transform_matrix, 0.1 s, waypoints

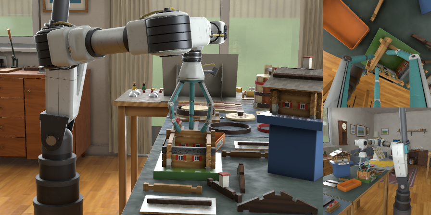R 438 -64 111, 0 -1 -100, -4 -100 1, 52, tips 0 -16 199, 35 20 199, -35 20 199. Base. Camera 432 -1606 425, -5 99 -16, 100 6 1
matrix: 0.999 -0.036 0.004 0.438 -0.036 -0.999 -0.005 -0.064 0.005 0.005 -1.000 0.111; gripper: 0.052; thumb: 0.000 -0.016 0.199; index: 0.035 0.020 0.199; middle: -0.035 0.020 0.199
base: 0.000 0.000 0.000

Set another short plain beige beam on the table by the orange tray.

matrix: 0.999 -0.040 0.002 0.439 -0.040 -0.999 0.001 -0.064 0.002 -0.001 -1.000 0.098; index: 0.035 0.021 0.199
base: 0.000 0.001 0.000
